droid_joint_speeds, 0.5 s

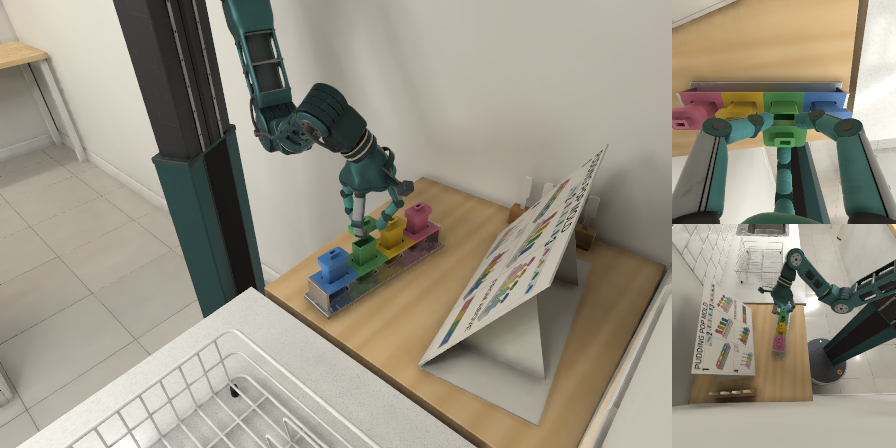R joints 46 22 102 40 -106 124, 418 -252 1055, 0 0 -100, -89 -46 0, 37, tips 0 -24 151, 20 12 150, -29 17 153. Torso joints 838. Base. Camera 599 -906 1549, -28 76 -59, 95 32 -5

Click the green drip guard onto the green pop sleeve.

[-0.02, 0.02, -0.21, -0.04, 0.05, -0.09, 0.85, 0.000, 0.000, 0.000, 0.000, 0.000, 0.000, 0.000, 0.000, 0.000, 0.000, 0.000, 0.000, 0.000]
